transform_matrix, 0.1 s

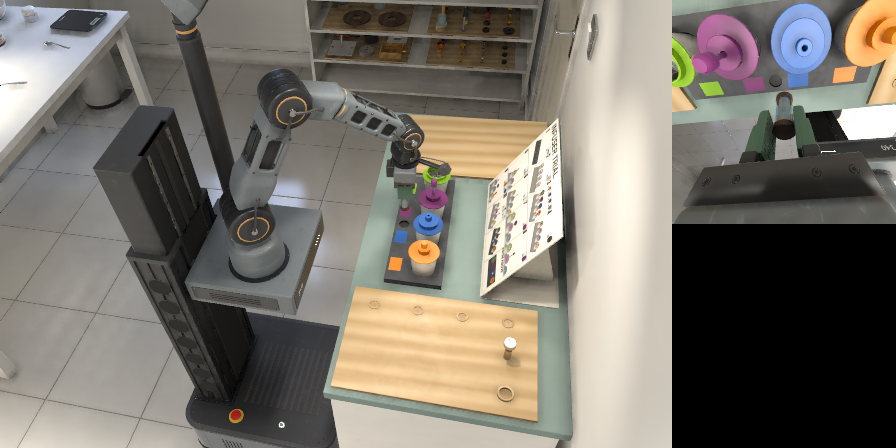R 403 235 168, 1 -1 -100, 9 -100 1, 25. Base. Camera 566 -885 1268, -21 65 -73, 97 23 -8
matrix: 0.996 0.086 0.009 0.403 0.086 -0.996 -0.010 0.235 0.008 0.011 -1.000 0.168; gripper: 0.025
base: 0.000 0.000 0.000

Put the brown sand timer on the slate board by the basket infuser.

matrix: 0.996 0.091 0.006 0.400 0.091 -0.996 -0.002 0.252 0.006 0.002 -1.000 0.129; gripper: 0.021
